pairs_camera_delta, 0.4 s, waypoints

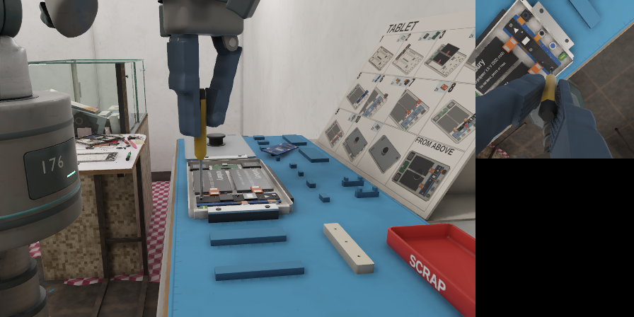R -51 -40 458, 0 97 26, -78 16 -60, 12. Base. Camera 203, 0 -97 -26

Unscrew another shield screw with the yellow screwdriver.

position x=+0 y=-3 z=-2 rotation rx=+0.2 ry=+0.0 rz=+0.1 grip=-9 | base forward=+0 left=+0 turn_left=+0.0
